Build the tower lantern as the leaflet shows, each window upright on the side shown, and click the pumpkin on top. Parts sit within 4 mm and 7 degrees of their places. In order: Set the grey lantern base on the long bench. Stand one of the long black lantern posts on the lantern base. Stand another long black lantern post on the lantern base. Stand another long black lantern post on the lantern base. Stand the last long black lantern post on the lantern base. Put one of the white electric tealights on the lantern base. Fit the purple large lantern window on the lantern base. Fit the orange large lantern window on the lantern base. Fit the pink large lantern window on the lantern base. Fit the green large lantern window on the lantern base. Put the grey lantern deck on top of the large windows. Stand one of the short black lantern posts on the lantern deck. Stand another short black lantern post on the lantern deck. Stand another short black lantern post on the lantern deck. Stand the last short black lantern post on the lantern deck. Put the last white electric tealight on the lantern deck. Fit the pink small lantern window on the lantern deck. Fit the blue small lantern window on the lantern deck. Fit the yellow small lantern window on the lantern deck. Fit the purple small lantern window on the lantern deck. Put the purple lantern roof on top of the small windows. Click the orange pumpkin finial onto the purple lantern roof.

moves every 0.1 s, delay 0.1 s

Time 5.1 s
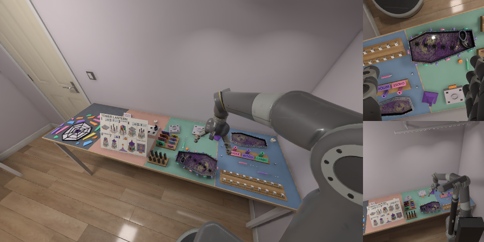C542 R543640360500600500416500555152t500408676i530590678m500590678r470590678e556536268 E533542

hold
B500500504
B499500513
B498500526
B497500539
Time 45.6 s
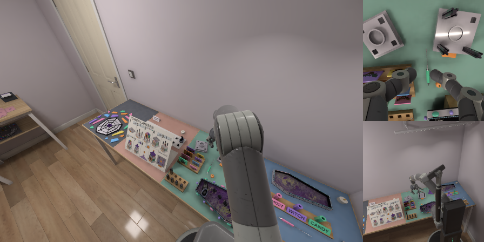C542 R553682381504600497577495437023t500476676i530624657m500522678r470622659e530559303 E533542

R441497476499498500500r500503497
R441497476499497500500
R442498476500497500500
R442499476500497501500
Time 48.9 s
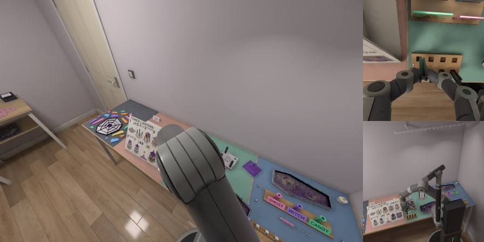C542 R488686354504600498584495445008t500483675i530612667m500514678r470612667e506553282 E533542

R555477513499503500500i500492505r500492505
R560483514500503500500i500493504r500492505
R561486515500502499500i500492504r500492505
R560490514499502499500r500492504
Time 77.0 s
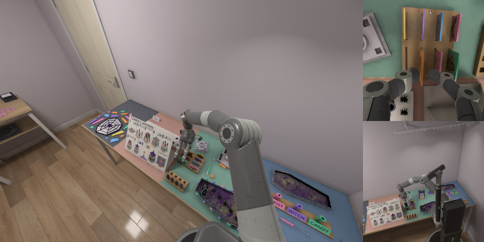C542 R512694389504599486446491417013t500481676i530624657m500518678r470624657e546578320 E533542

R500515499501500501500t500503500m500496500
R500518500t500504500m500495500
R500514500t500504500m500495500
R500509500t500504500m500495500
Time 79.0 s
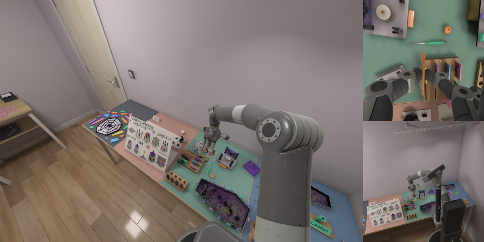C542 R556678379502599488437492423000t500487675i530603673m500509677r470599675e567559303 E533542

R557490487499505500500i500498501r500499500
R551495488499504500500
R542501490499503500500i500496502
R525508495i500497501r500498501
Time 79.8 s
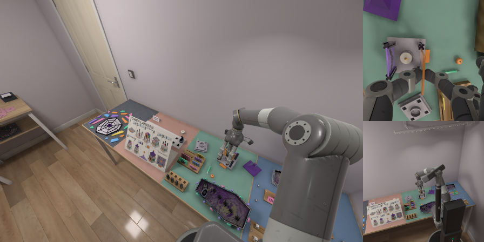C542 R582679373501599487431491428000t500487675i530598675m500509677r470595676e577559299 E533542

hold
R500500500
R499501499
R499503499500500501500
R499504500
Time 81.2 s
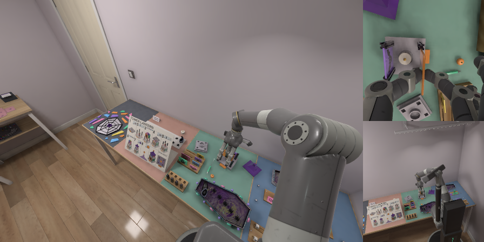C542 R581682373500599487431491428000t500487675i530595676m500509677r470595676e578560300 E533542

R500518500
R501525500
R501527500t500509496i500499500m500487494
R500526499t500504499m500494498
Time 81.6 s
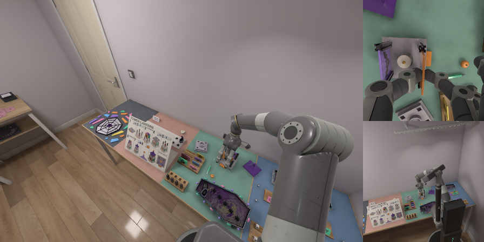C542 R582692373500599486431490428000t500487675i530595676m500509677r470595676e580565304 E533542

R499521499t500499500i500501500m500501500
R500512500501500500500t500498500i500501500m500502500
R500504500t500497500m500503500
Rt500496500m500503500
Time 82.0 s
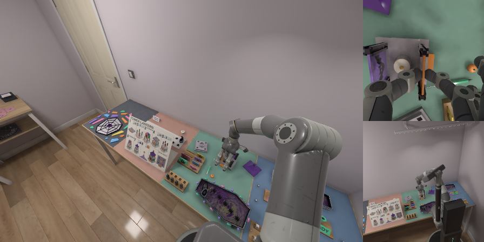C542 R581699373500599487431491428003t500485675i530596676m500511678r470595676e580567306 E533542

Rt500495500i500512494m500506500r500512494
Rt500497500i500519489r500517491
Rt500498500i500523486r500517490
Rr500516489
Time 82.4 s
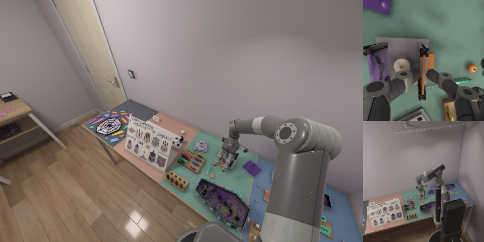C542 R581699373500599487431491428012t500481676i530612667m500517678r470609669e580567306 E533542

R500491500i500511491r500514489
R499479500i500506494r500511491
R489473500500500501500i500505496
R476473502500499501500r500504497
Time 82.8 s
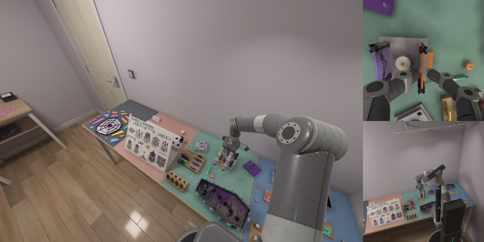C541 R579691373500599488431491428013t500481676i530623658m500517678r470623658e579563303 E533542

R459478504501497501500r500502499
R444484506501496501500
R437490507501496501500
R436495507501496502500e474498506
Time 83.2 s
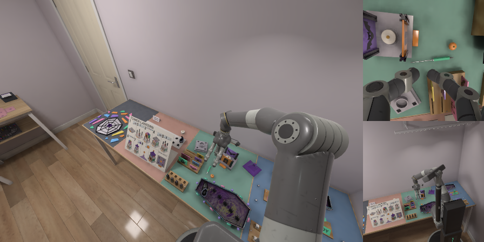C541 R557683376499599489435491424013t500481676i530625657m500517678r470625657e570559302 E533542

R437498506502495502500
R436500506502495502500
R436502507502495502500
R438506507501496502500
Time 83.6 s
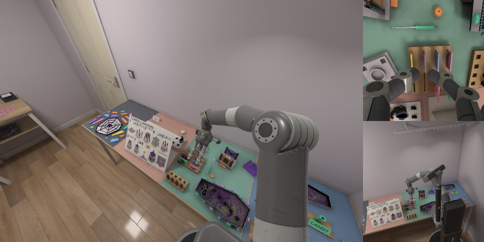C542 R528683379497600491441491420013t500481676i530625657m500517678r470625657e559561306 E533542

R444512506501496502500
R453518504502496502500
R470520503
R488519501
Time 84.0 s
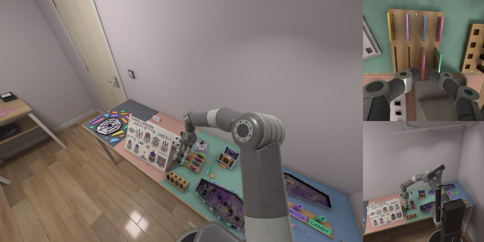C542 R508690380496600492445491417013t500481676i530625657m500517678r470625657e550567313 E533542

R498513501
R501505500500500501500
hold
hold
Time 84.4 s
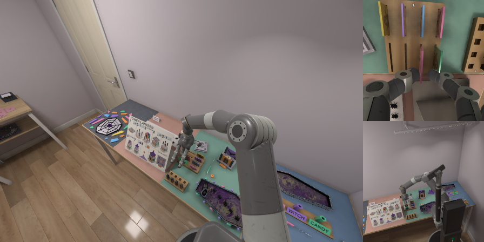C542 R507694381495600492446491417013t500481676i530625657m500517678r470625657e549569314 E533542

hold
hold
R501499500
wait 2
R501508500
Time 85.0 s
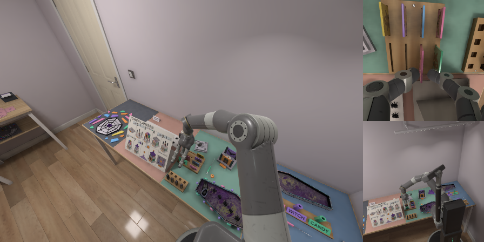C542 R507694381495600493446491417013t500481676i530625657m500517678r470625657e550569314 E533542

R500516500t500504500m500496500
R500518500500499500500m500495500
R500514500t500504500
R500509500t500504500m500495500
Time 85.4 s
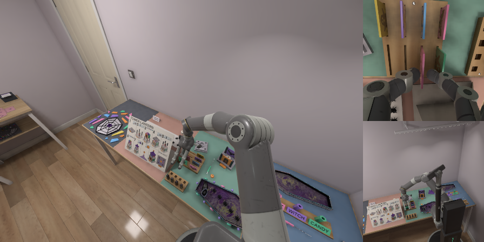C542 R507700381495600492446491416007t500483676i530625657m500514678r470625657e550573317 E533542

R500504500t500504500m500495500
R500502499t500504500m500495500
Rt500501500m500499499
Rt500504498i500498502m500493496r500498501
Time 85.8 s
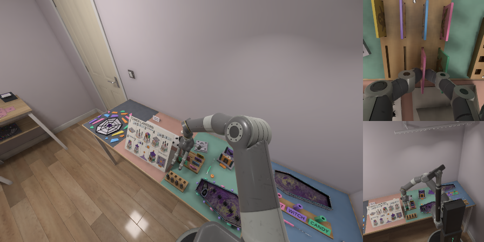C542 R507702381495600493446491416001t500486676i530625657m500511679r470625657e549574317 E533542

R501498500t500508496i500494505m500486493r500494505
R501487500t500510495i500493506m500482492r500492506
R502475500500502500500i500492506r500492506
R514467501500510500500i500492506r500492506
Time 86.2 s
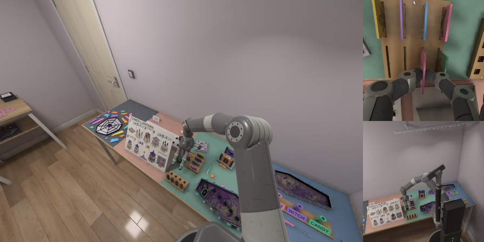C542 R507698380495600493446491416000t500488675i530619662m500509677r470618662e550570315 E533542

R530465503500520500500i500492506r500492505
R546471504500530500500i500492505r500492505
R557478504500538500500i500492505r500492505
R562484505499541500500i500492505r500492505e516484484
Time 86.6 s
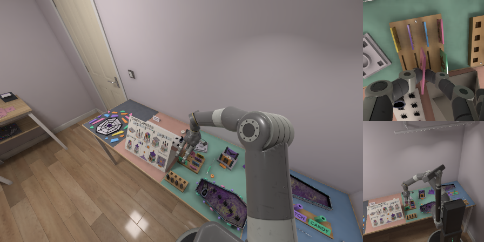C541 R523685382493600496420492441000t500487675i530609669m500509677r470609668e557561306 E533542

R563487506499542500500i500492505r500492505e514488486
R563488506500543500500i500492504r500492504e514491488
R563488505500542500500r500491504e513492489
R563488505500541500500
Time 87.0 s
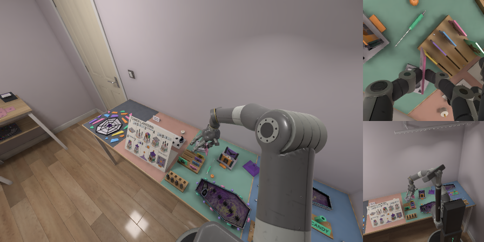C542 R551679385491600501400491503000t500487675i530600674m500509677r470600674e564556301 E533542

R561490505500541499500i500496502r500496502
R554495505500537499500
R544501504500530500500
R527508502500518500500
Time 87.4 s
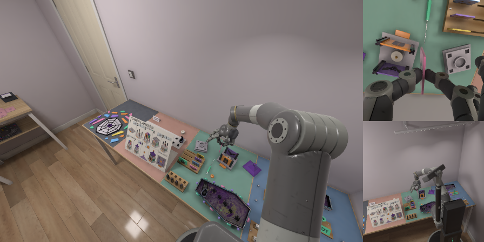C541 R576676387493600505420491559000t500487675i530596676m500509677r470595676e568557300 E533542

R512512501500508499500
R503508500
R500503500
hold
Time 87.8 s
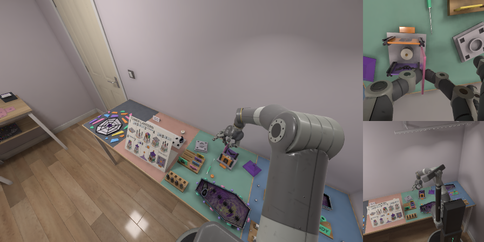C542 R582679388494600506427492568000t500487675i530595676m500509677r470595676e569558301 E533542

hold
hold
hold
hold
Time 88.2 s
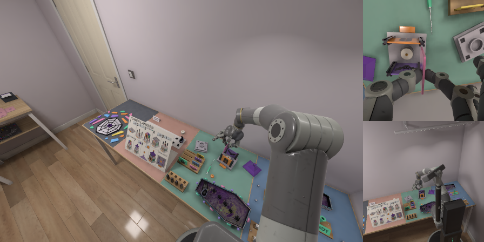C542 R581679388494600506427492568000t500487675i530595676m500509677r470595676e569558301 E533542

R499500499
hold
hold
hold
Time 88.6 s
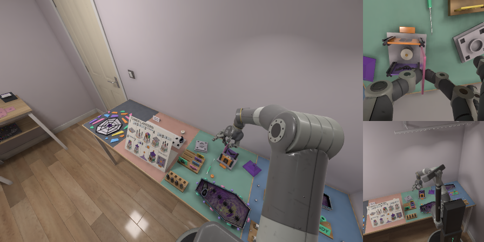C542 R581679388494600506427492568000t500487675i530595676m500509677r470595676e569558301 E533542

R500500500500501501500
R500502501501501502500
R501504501
R501505500
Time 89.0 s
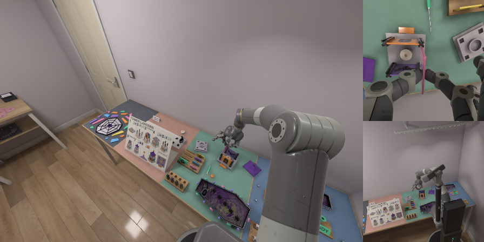C542 R581680388493599507428490569000t500487675i530595676m500509677r470595676e570559302 E533542

R500505500
R499505500
R500504500
hold
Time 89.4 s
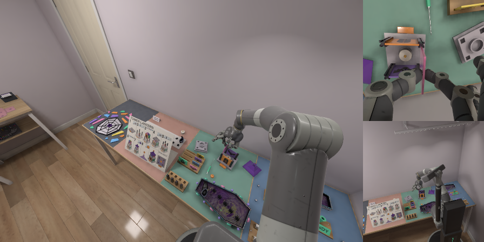C542 R581682388492599507428490569000t500487675i530595676m500509677r470595676e570559302 E533542

hold
R500510499
R500521499
R500527500
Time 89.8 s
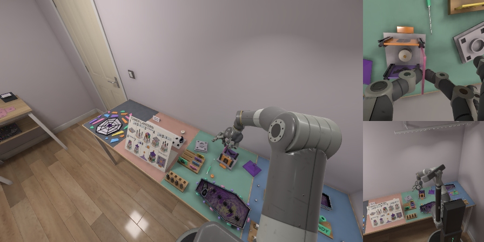C541 R581686388492599507428490568000t500487675i530595676m500509677r470595676e571561304 E533542

R500527500t500507497m500488495
R500524500t500502499m500496498
R500519500t500499500m500501500
R500511499t500498500m500502500
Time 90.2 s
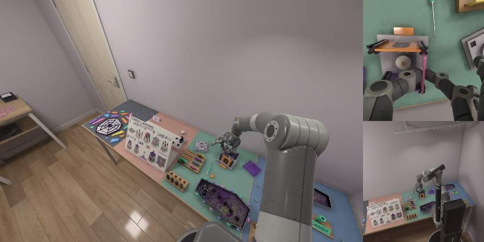C542 R581697388492599507428490569000t500487675i530595676m500510678r470595676e572567308 E533542

Rt500497500m500503500
Rt500496500m500504500
R500500500t500495500i500514492m500505500r500514493
Ri500520488r500517491
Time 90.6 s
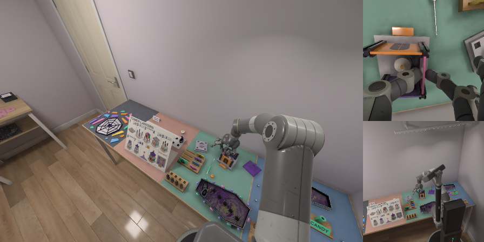C542 R581699388492599507428490568007t500484675i530595676m500513678r470595676e572567308 E533542

R500498500i500521487m500503500r500517490
R500489500i500515489r500516489
R498479499500499500500i500511492r500514490
R490474498500494500500i500508494r500511492
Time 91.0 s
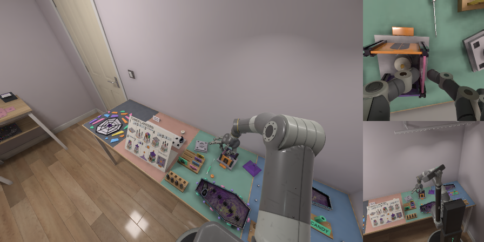C542 R581696388492599507428490568013t500480675i530617663m500517678r470616664e572564306 E533542

R479475496500486500500i500505496r500506495
R463480494500476499500i500502498
R449485491500468499500
R442490489499464500500i500504497r500502498
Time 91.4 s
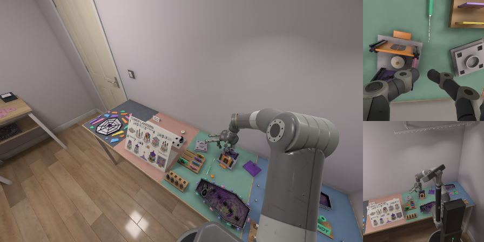C542 R568686385491599505411490545013t500480675i530622660m500517678r470623659e567558302 E533542

R442494489499463500500e483495499
R441497490500463500500i500503497e482498501
R440498490500463500500
R441500489499463500500r500503497
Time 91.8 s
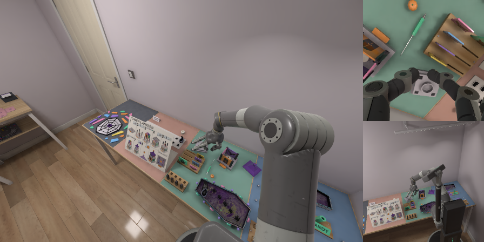C542 R542683380491600500401491490013t500480675i530625657m500517678r470623659e560556302 E533542

R441502489500463500500
R441505489500463500500
R443508489500464500500
R451513491500469500500
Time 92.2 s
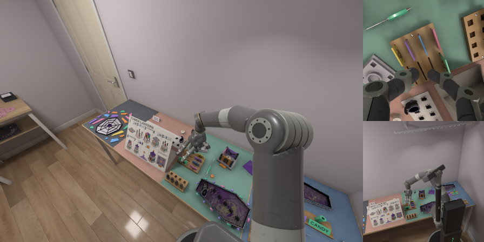C541 R516684375493600495423491437013t500480675i530625657m500517678r470622659e553560306 E533542

R461518493500476500500
R478519496500487500500
R492517499500495501500
R499510500
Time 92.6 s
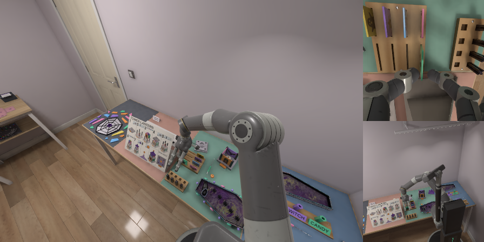C542 R502692373496600493446491416013t500480675i530625657m500517678r470622659e548565311 E533542

hold
hold
R500508500
R501516500t500503500m500496500r500502498
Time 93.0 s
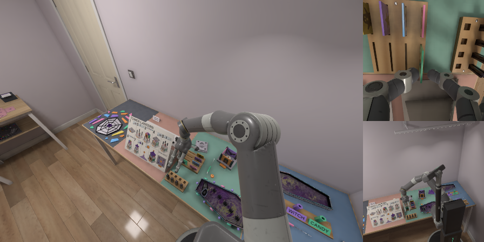C541 R502694373495600493446491416013t500480675i530625657m500517678r470622659e548567312 E533542

R501517500500501499500
R500514499t500504500m500496500
R500509499501500500500t500504500m500495500r500503497
R501504500
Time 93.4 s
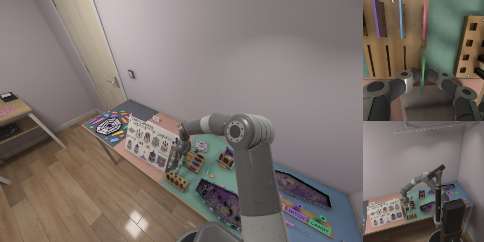C541 R502701372496600493445491417007t500483675i530625657m500513678r470621660e547570314 E533542

R501501501t500504500m500495500
R500501500m500495500
Rt500501500m500497499
R500497500t500504498i500495504m500491495r500501499
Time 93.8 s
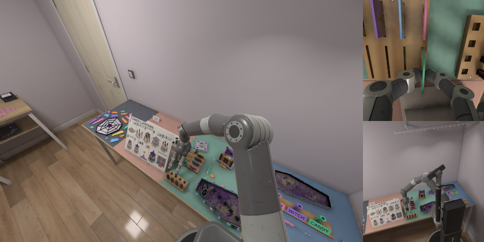C542 R502702373495600493446492417001t500486676i530625657m500510679r470621660e547570314 E533542

R501487500t500508496i500493506m500485492r500497502
R502476500500502500500t500510496i500493506m500484492r500493505
R509469499500513500500t500510496i500492506m500484493r500493505
R517468499500525500500i500492506r500496503
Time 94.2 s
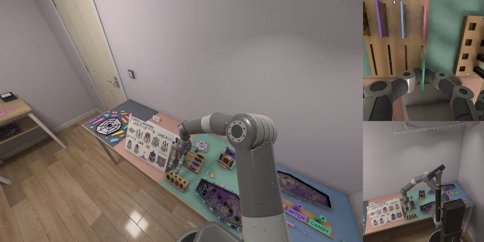C542 R503695373495600494442492419000t500487675i530618662m500509677r470612667e549564310 E533542

R525473499499536500500i500492506r500499501
R530479500499544500500i500492505
R531484500500546500500i500492505r500501499e501481480
R532486500500546500500i500492505e499482481
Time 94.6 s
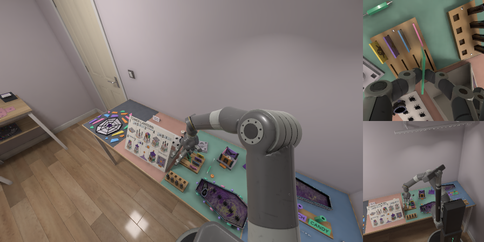C542 R514684373492600497407492465000t500487675i530609669m500509678r470608670e551555301 E533542

R531488499500547500500i500492505
R532491500500547500500i500492504r500497502
R531492500500546500500r500495503
R531492500499546500500
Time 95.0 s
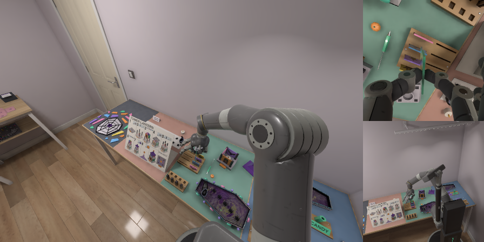C542 R528679373492600503407491536000t500487675i530599674m500509678r470607671e550549294 E533542

R531493499499546500500i500496501r500498501
R531494499500547499500r500498501
R531495500500547499500
R531494500500546499500
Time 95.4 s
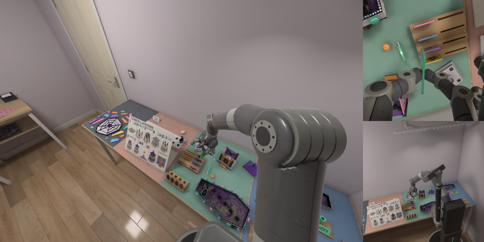C542 R542676373496600507454492589000t500487675i530594676m500509678r470603673e548546290 E533542

R532495500500547500500r500498501
R531496500500547500500
R531496500500546499500
R531496501500546499500e489503503
